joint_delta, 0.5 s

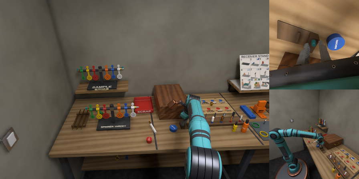R joints 45 -12 117 10 69 -55, 431 -321 59, 20 3 -98, -11 99 1, 25. Base. Camera -215 454 939, 74 -42 -52, -51 -86 -4

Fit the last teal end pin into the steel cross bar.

R500501509501489498500 B500500500
